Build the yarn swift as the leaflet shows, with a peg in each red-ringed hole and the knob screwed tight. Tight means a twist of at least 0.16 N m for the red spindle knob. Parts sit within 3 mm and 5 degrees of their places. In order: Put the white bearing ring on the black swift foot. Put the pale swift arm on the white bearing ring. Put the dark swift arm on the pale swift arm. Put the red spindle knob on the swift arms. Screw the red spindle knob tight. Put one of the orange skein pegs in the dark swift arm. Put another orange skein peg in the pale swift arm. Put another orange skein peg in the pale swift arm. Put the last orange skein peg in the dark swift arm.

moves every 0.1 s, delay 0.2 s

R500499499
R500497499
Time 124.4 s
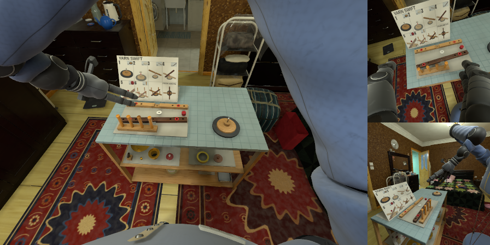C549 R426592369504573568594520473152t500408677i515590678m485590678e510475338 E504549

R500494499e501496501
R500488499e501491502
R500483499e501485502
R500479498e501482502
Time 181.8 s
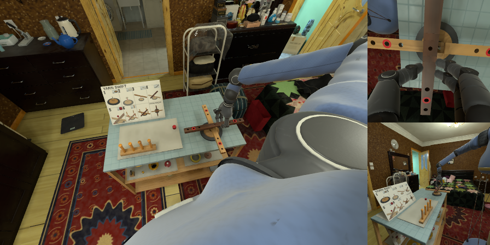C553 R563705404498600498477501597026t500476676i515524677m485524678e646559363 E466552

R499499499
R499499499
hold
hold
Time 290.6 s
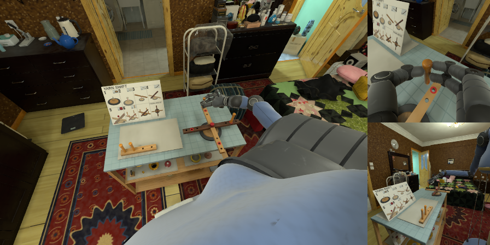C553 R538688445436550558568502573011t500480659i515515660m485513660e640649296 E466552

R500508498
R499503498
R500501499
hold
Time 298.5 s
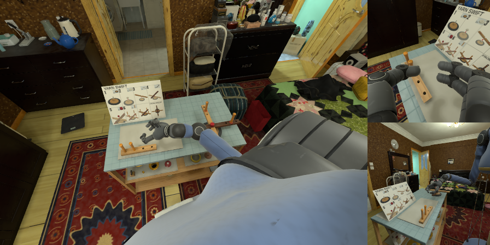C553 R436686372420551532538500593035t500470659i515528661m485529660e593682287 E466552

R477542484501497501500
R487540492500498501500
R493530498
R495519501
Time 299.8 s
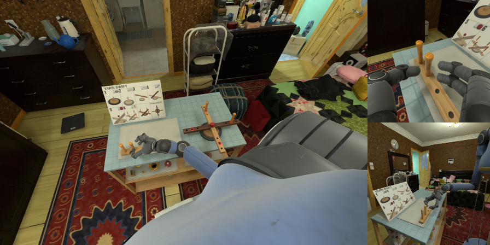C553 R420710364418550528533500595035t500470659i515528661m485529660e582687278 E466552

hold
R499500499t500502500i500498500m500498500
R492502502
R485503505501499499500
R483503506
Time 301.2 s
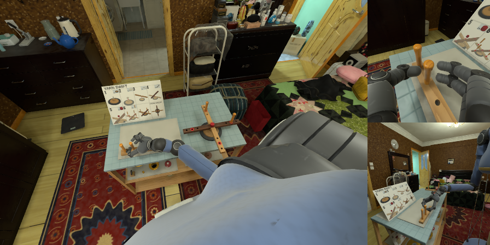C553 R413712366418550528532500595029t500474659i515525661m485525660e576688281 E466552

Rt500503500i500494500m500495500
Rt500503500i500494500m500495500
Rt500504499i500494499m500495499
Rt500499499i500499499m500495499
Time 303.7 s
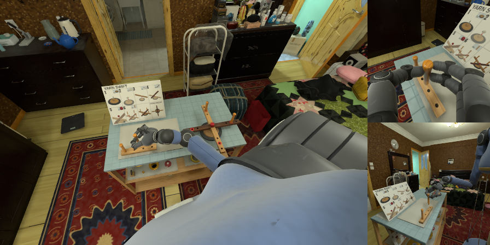C553 R433687367421552533539500592012t500480658i515515660m485513661e594682283 E466552

R565498502499508499500
R564499501500508499500
R565500501500509499500
R565500501500510499500
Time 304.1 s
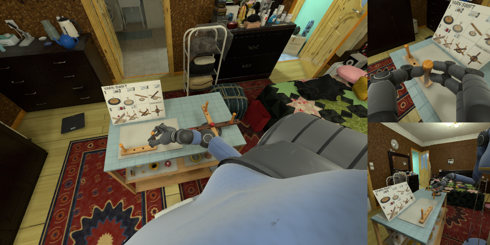C553 R460685369426554540548501588012t500480658i515515660m485513661e615673273 E466552

R564500502500510499500
R564500502500509499500
R564499502501509500500
R565500502501510500500
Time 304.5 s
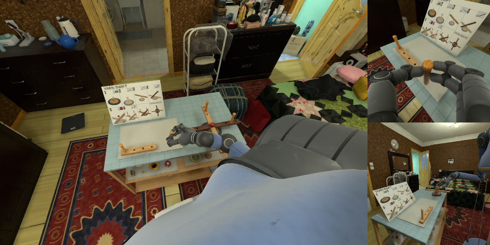C553 R487685370432555549559501581012t500480658i515515660m485513661e633660258 E466552

R566501502501510500500
R564500502501509500500
R564500502501508500500
R563501502501508501500t500511495m500487492
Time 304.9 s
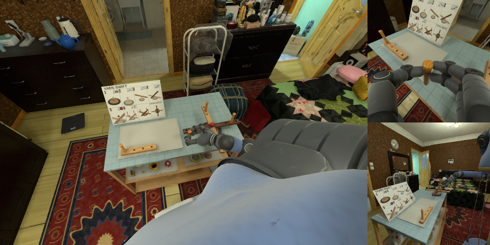C553 R514685372439555557569500573012t500480658i515515660m485513661e645645241 E466552

R563503503501507501500
R561504503501506501500
R552506503501505500500
R543509502501504500500e494493474
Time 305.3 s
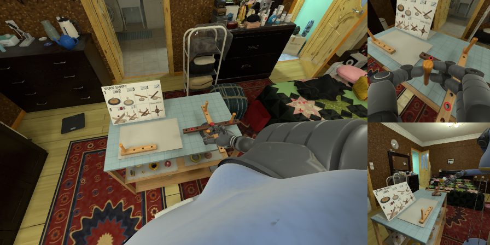C553 R541686373444553563575501566012t500480658i515515660m485513661e652631227 E466552

R525512501501503500500e480512476
R509514501e480517485
R499511501e489511496
R498506501
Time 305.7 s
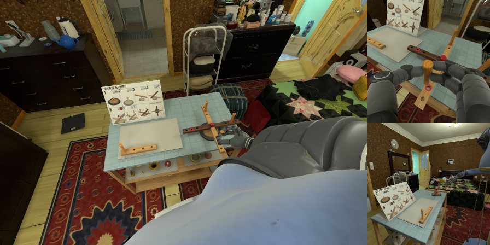C553 R556690374447552567578501562012t500480658i515515660m485513661e647632218 E466552

hold
R499500500
R499500500
hold
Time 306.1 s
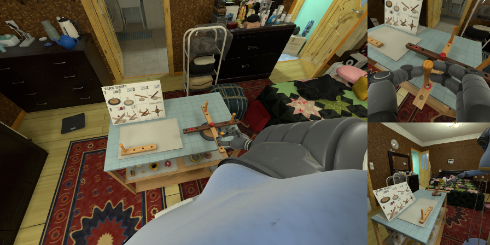C553 R557693374447552567579500562012t500480658i515515660m485513661e646633217 E466552

Rm500486491
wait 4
R497500501
hold
hold
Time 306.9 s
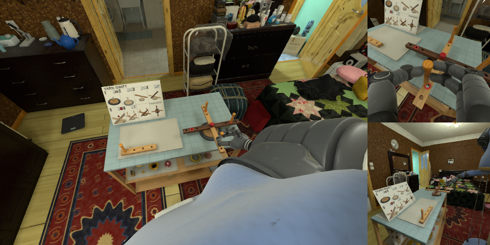C553 R556693375447552567579500562012t500480658i515515660m485513661e646633218 E466552

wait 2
R501500501
R503501501501500499500
R503502500
R501503499
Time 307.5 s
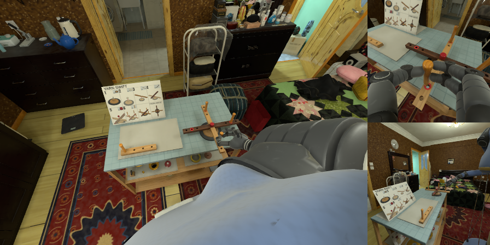C553 R557693375447552567579500562012t500480658i515515660m485513661e646633218 E466552

R499503500
hold
R499501500
R499501500
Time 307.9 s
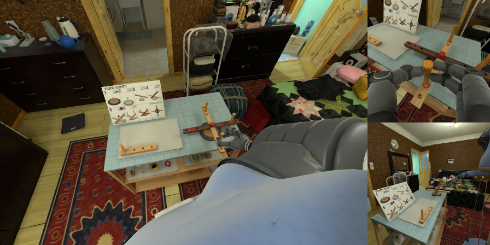C553 R557695375447552567579499562012t500480658i515515660m485513661e645634217 E466552

R499501500
R498501500
R499501500
R499502500
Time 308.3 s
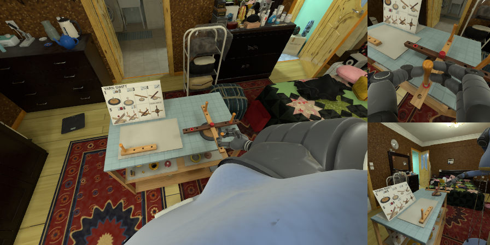C553 R557695375447552567579499562012t500480658i515515660m485513661e645634217 E466552

R499503500
R498504500
R499505500
R499505500
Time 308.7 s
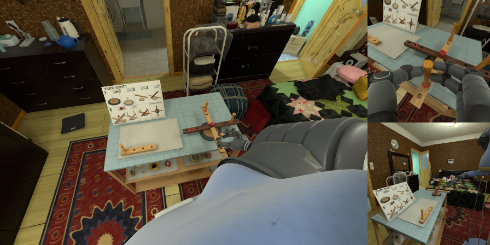C553 R557696375448552567579499562012t500480658i515515660m485513661e644635217 E466552

R499505500t500511496i500489494m500486490
R498505500
R498505500
R499503500
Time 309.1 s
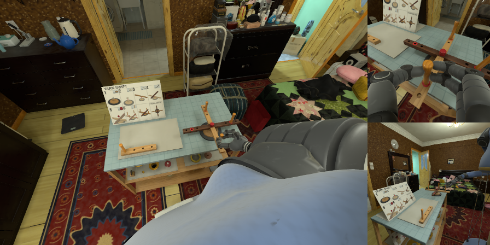C553 R558699375447552567579499562012t500480658i515515660m485513661e644636217 E466552

hold
hold
Rt500510496i500490495
Rt500505498i500495498m500493496
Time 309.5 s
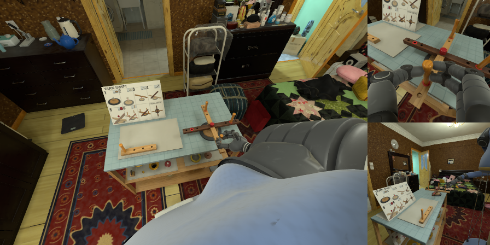C553 R558700375447552567579499562012t500480658i515515660m485513661e643636217 E466552

Rt500499500i500500501m500501500
Rt500498500i500502500m500502500
Rt500497500i500503500m500503500
Rt500496500i500504499m500504500
Rt500492501i500508499m500511500
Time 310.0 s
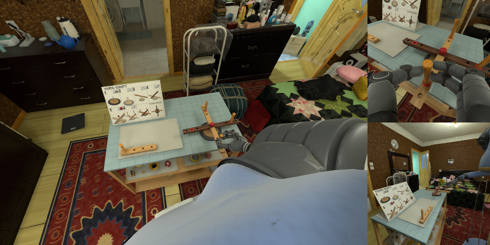C553 R558700375448552567579499562016t500477659i515517661m485514661e643636217 E466552

Rt500496500
Rt500499500
hold
Rm500501499
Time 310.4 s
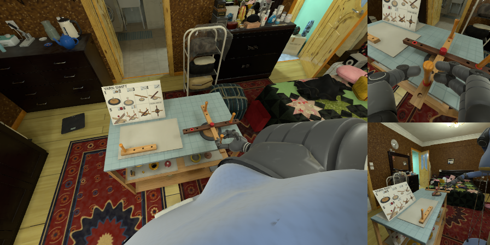C553 R558700375448552567579499562030t500472659i515524660m485524661e643636217 E466552

Rt500501500
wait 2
R500489498t500497500i500503500m500504500
R502477494
R502464490t500497500i500503500
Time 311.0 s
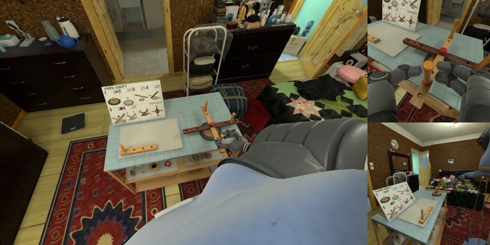C553 R558699375448552567579499562030t500473659i515525660m485525660e644635216 E466552

R496457488500499500500e499493487
R473467490500498499500e488512495
R449483493500497499500e484525509
R436494497499495499500e486531522
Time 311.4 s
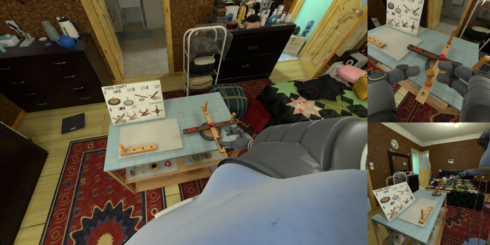C553 R555684370447553567578499563035t500470659i515528660m485529660e643633212 E466552

R435498498499494500500e485532527
R435499497499494500500
R436499496499494499500
R435499496499493499500
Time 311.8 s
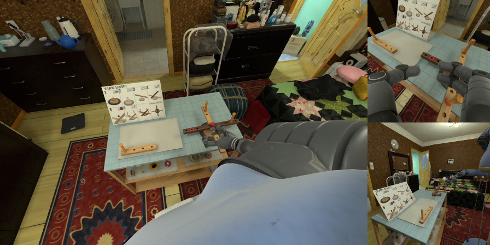C553 R529683368443554562573499568036t500470659i515528660m485529660e636647221 E466552

R436499496499492500500
R435500497499492500500
R436500497499492500500
R436499497499492500500
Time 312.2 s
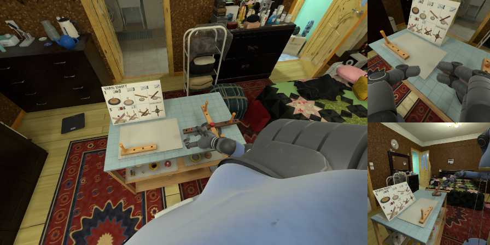C553 R502683367438555556566499575036t500470659i515528660m485529660e625661235 E466552

R437499496499492500500
R436500496500492500500e471525543
R436500496500491500500e472522545
R437500496500491501500e467521542
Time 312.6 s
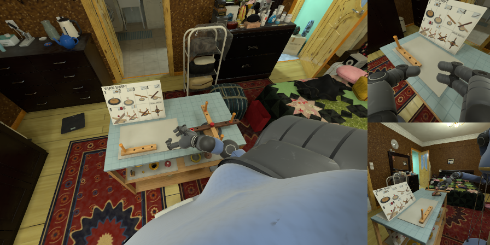C553 R475683365432555549558499581036t500470659i515528660m485529660e611674249 E466552

R437500496500492501500e461521536
R436499496500492501500e456520532
R436499496500492501500e454518530
R436499495500493502500e453516527
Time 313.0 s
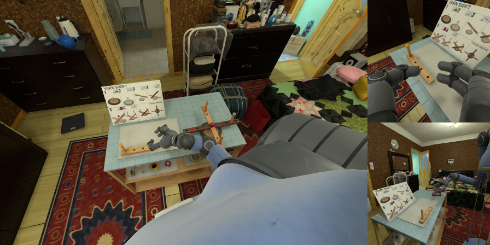C553 R449683363427554541548499588036t500470659i515528660m485529660e594683263 E466552

R438502495500493502500e454514522
R439508496500494502500e454511516
R444518496501494501500e459508508
R454534496501495501500e471505501
